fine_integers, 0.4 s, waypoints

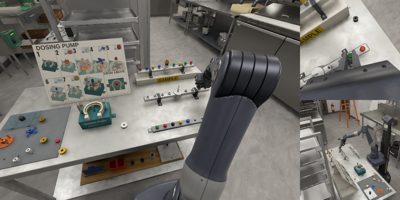R 562 -298 69, 51 -12 -85, -24 -97 0, 15. Base. Camera 21 134 543, 71 -17 -69, -23 -97 0
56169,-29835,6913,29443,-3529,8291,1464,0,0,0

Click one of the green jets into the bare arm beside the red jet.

56089,-29770,5770,29423,-3658,8314,0,-32,12,0
